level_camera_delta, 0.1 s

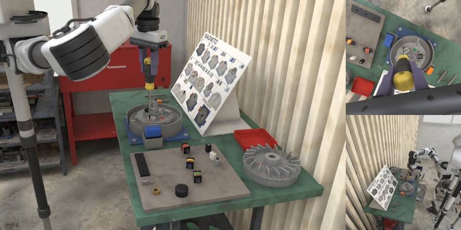R -66 299 954, 1 100 2, -77 0 64, 31. Base. Camera 519, 1 43 90, 100 -2 0

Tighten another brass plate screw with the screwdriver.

R500508500500514500493 B500500500
